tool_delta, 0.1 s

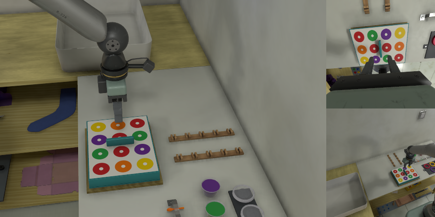R -117 681 884, 0 100 0, 17 0 -99, 40. Camera 843, 1 60 80, 100 -1 0

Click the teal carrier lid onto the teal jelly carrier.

done
